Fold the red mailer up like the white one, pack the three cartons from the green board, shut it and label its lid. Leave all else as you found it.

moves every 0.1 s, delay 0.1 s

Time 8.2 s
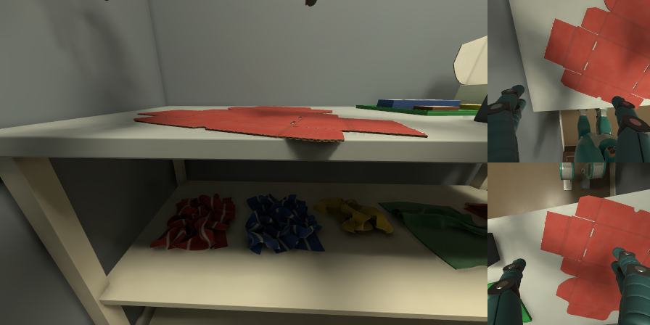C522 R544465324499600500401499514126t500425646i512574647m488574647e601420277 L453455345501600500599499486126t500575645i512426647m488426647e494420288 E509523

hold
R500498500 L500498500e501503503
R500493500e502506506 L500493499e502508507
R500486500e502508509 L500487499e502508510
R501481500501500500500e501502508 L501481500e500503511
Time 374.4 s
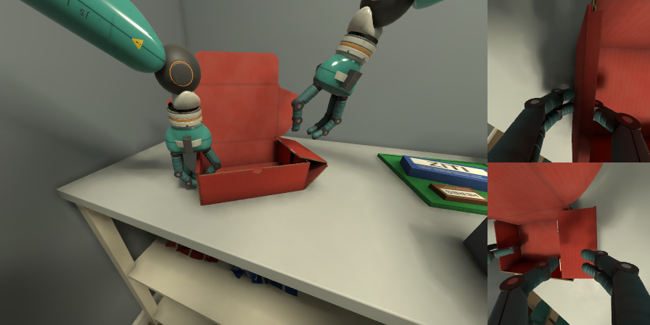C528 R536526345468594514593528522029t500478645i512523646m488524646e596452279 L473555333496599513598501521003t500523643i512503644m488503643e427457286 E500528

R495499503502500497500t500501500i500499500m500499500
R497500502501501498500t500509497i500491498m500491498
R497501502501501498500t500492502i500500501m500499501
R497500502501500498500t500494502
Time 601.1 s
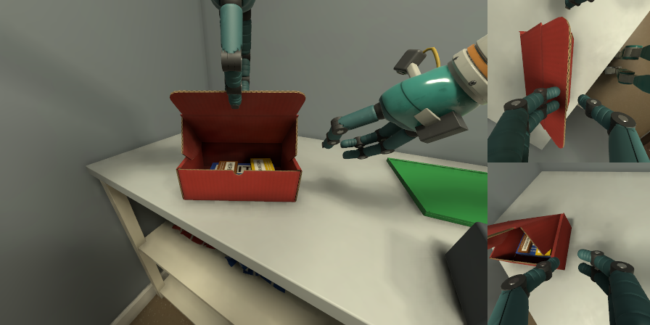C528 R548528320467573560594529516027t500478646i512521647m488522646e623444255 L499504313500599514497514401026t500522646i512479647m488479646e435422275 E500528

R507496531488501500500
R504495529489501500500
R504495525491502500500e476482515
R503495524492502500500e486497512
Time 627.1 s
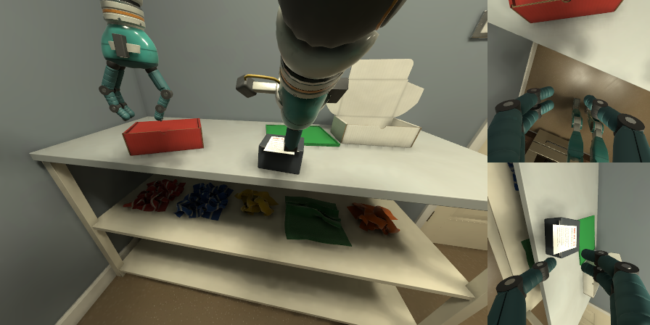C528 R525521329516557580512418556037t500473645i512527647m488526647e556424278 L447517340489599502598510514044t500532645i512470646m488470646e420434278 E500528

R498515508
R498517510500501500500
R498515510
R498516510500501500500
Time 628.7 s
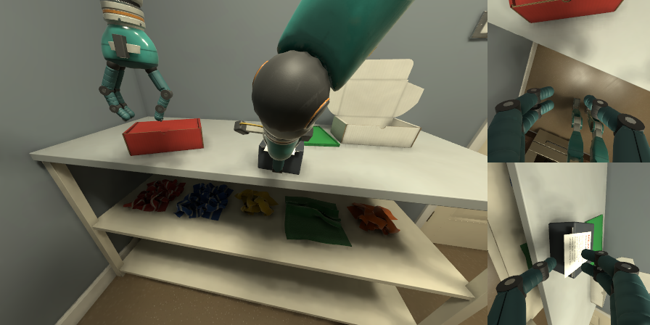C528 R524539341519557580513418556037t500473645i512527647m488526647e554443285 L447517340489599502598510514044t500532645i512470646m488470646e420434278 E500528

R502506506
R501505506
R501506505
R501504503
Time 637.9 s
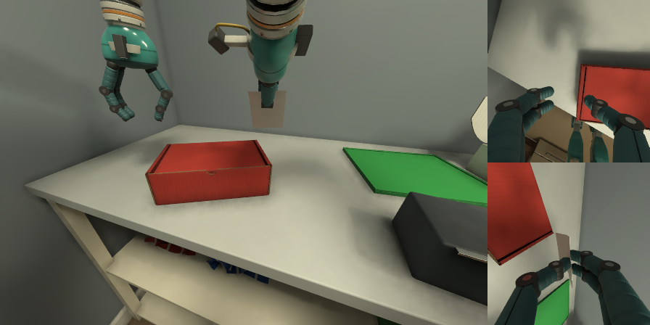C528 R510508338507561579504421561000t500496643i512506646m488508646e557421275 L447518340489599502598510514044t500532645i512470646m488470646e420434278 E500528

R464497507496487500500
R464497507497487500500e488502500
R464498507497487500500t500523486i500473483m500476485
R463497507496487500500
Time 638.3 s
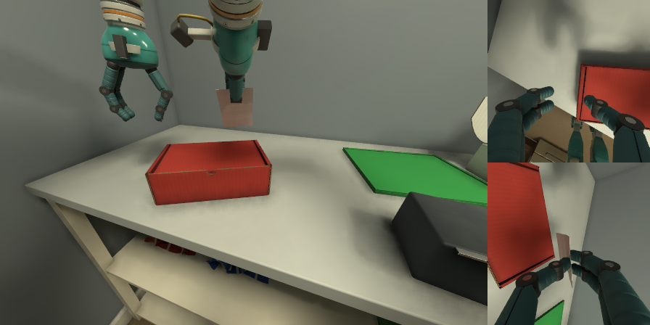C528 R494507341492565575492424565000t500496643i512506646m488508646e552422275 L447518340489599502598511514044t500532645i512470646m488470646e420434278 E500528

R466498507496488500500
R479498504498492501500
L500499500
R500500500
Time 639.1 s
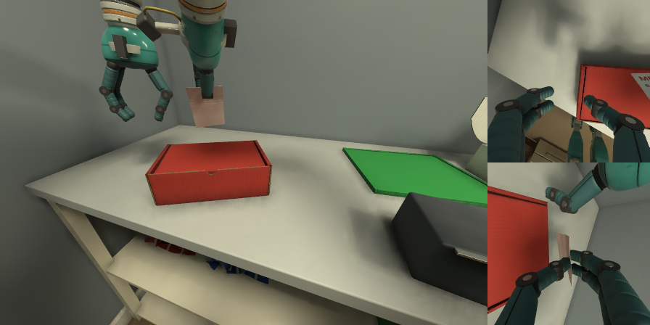C528 R482507343481568571484427566000t500496643i512506646m488507645e549425277 L447518340489599502598510514044t500532645i512470646m488470646e420434278 E500528

R503521497500504503500
R503520495
R502517493500501500500
R501516490499501500500t500522487e496505502
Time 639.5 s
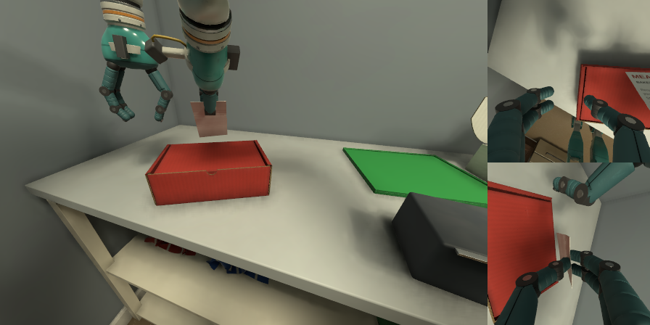C528 R483515342483568572489427567000t500496643i512506646m488507645e549430279 L447518340489599502598510514044t500532645i512470646m488470646e420434278 E500528

R501514488498500500500e496503501
R501512488
R502512488498500500500
R502513487497500499500
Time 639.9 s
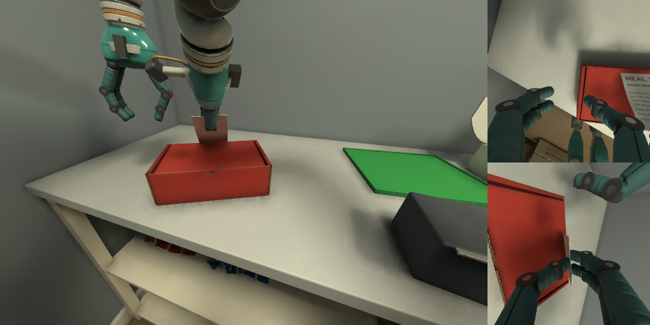C528 R484521337483569570489428568000t500496644i512506646m488507645e548432280 L447518340489599502598510514044t500532645i512470646m488470646e420434278 E500528

R502513488496500499500
R501514490495500499500
R501514492494500499500
R501513493494500499500
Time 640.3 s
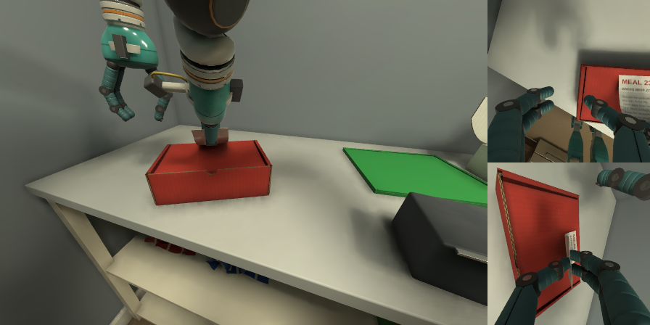C528 R485527332484574566488433573000t500496644i512506646m488507645e548434281 L447518340489599502598510514044t500532645i512470646m488470646e420434278 E500528

R501512495494500499500
R501512496493500499500
R500512497494500499500
R500510498496500500500
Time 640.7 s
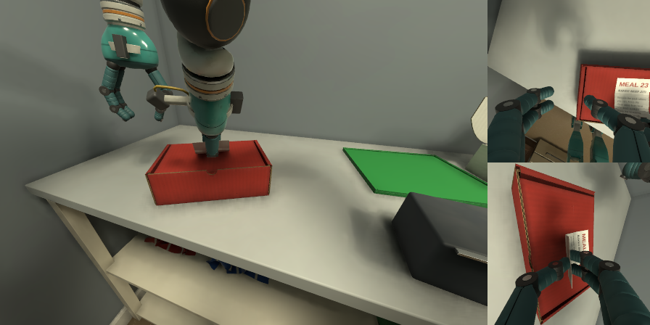C528 R485533330485580558488440579000t500496644i512506646m488507645e547436282 L447518340489599502598510514044t500532645i512470646m488470646e420434278 E500528

R500506499498500500500
R500502499
hold
hold
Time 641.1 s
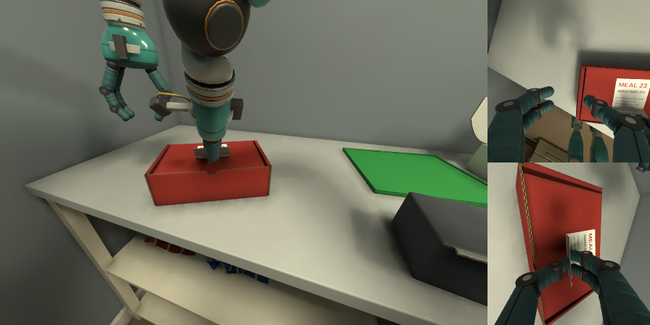C528 R485535330486581556488442581000t500496644i512506646m488507645e547437282 L447518340489599502598510514044t500532645i512470646m488470646e420434278 E500528

L519506504500501500500
L538512507
L547515508500501500500
Ri500473482 L546514508501502500500
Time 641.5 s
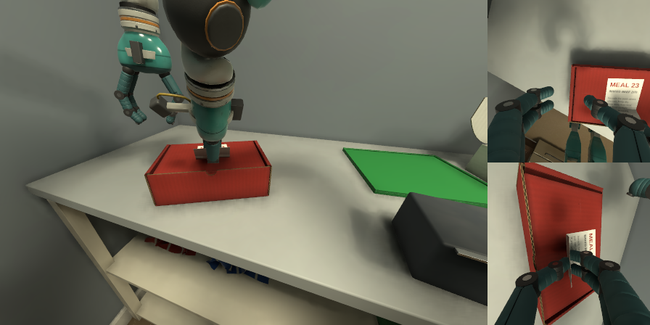C528 R485535329485581556488442581000t500496644i512506646m488507645e547437282 L457521342489599502599511513045t500532645i512470646m488470646e429439282 E500528

L542515507
L536517506
L522520504500501500500
L509520502
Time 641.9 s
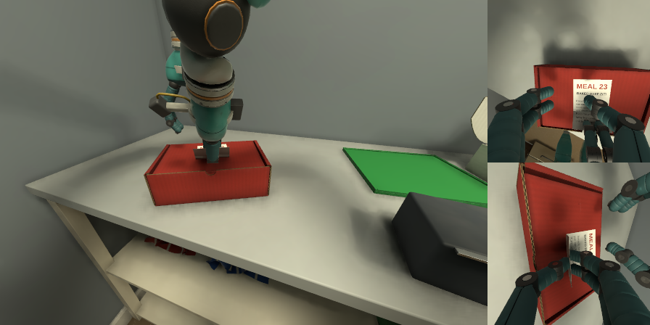C528 R485535329485581556488442581000t500496644i512506646m488507645e547437282 L474528345489599502599511512045t500532645i512470646m488470646e442447286 E500528

L501516501
L500512500
L500510500
L500509500
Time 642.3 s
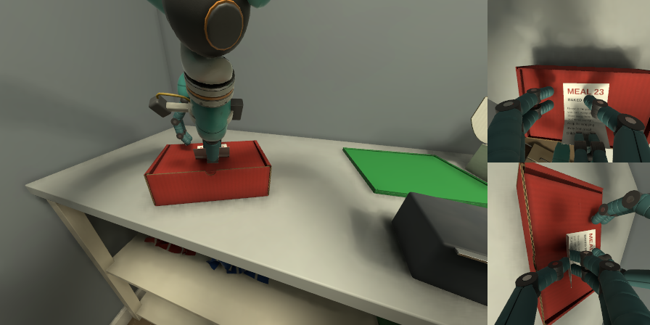C528 R485535329486581556488442581000t500496644i512506646m488507645e547437282 L475535345489599502599511511045t500532645i512470646m488470646e443450287 E500528

hold
L499503500
hold
hold
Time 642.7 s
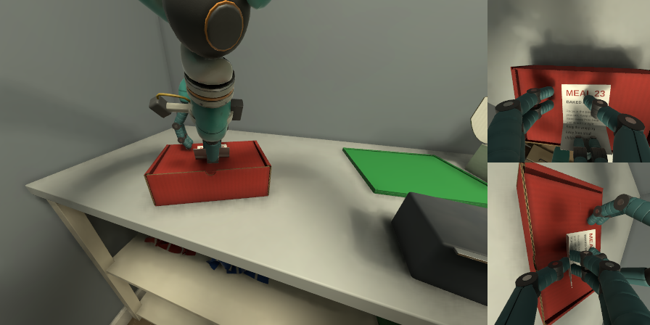C528 R485535329485581556488442581000t500495644i512506646m488507645e547437282 L476536345490599503599510511044t500531645i512470646m488470646e442451287 E500528

Rt500512494i500485492m500487494 Lt500501501
Rt500499500i500499500m500499500
Rt500498500i500501500m500501500
Rt500497500i500503500m500503500 Lt500502501
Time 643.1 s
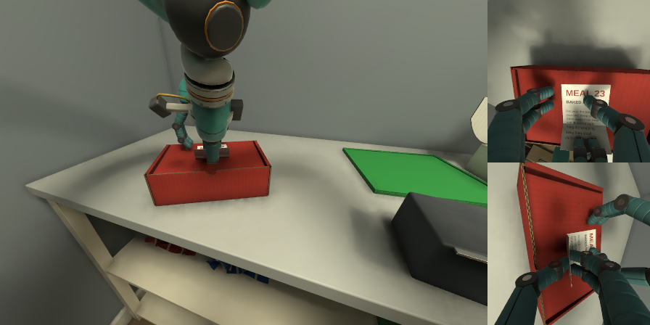C528 R485535329485581556488442581000t500495644i512506646m488508645e547437282 L476536345490599503599510511044t500531645i512470646m488470646e442451287 E500528

Rt500497500i500504500m500504500
Rt500491501i500509500m500509500
Rt500488502m500507501
Rt500486502
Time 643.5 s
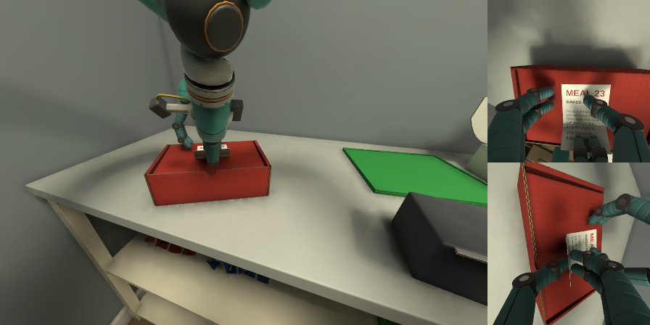C528 R485535329486582556487442581006t500490643i512512646m488513646e547437282 L476536345490599503599510511044t500531645i512470646m488470646e442451287 E500528

Rt500488502i500503501
Rt500491501
Rt500495501 Lt500503501
Rt500498501
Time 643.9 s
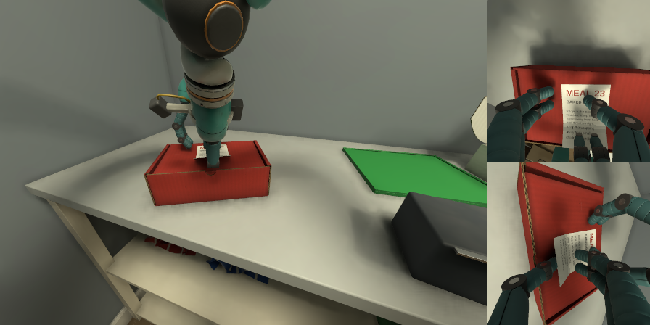C528 R485535329486581556487442581022t500477645i512517647m488516646e547437282 L476536345490599502599510511044t500531645i512470646m488470646e442451287 E500528

R499500499t500500501m500501500
R500500497
R500500494t500501500
R500499490500501500500t500501500
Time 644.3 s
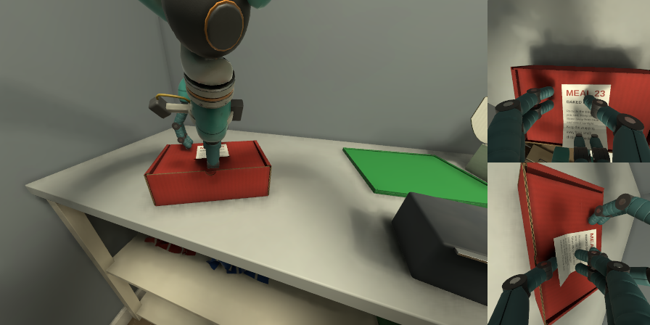C528 R485535329486581556487442581022t500478646i512517647m488517646e547437282 L476536345490599502599510511044t500531646i512470646m488470646e442451287 E500528

R500498487t500501500
R500498487
R501498488499501500500t500502500
R501498487t500501499e497493497
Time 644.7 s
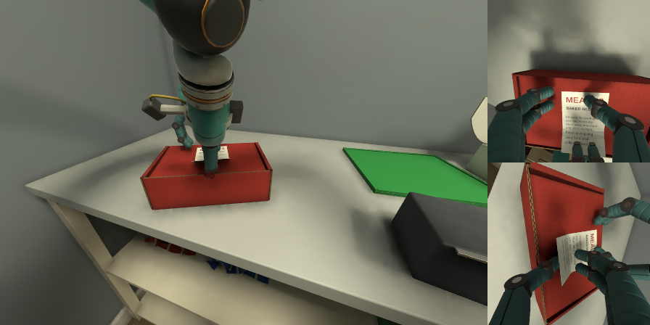C528 R486535323486582556488442581020t500480646i512517647m488517646e547435282 L476536345490599502599510511044t500531646i512470646m488470646e442450287 E500528

R501497488500501500500t500501499 Lt500503500e504499500
R501498487
R501495487t500501500
R502494485
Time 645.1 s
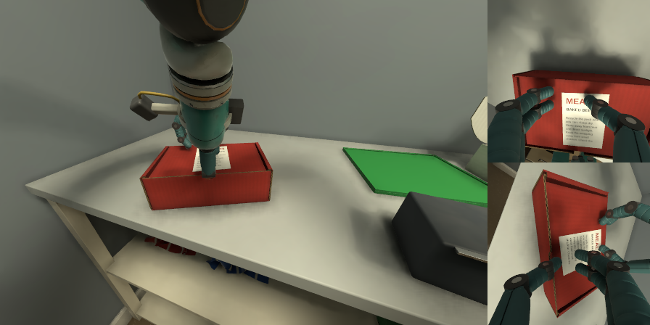C528 R486533317487582556489442581019t500481645i512517647m488517646e547432280 L476536345490599502599510511045t500532645i512470646m488470646e443450287 E500528

R501495488
R501498494 Lt500502501
hold
hold
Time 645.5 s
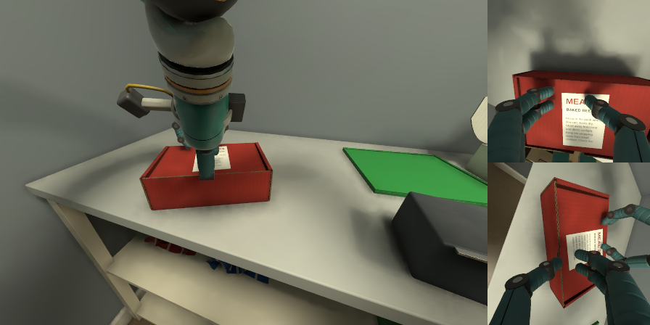C528 R487532314487582556489442581018t500482646i512517647m488517646e547431280 L476536345490599503599510511045t500532645i512470646m488470646e443450287 E500528

hold
Lt500502501
R501500500499500500500 L499503500
R509494494494500499500 L499498500
R520488489488500498500 L499493500
R531487495486500498500 L503490499501500499500t500500501
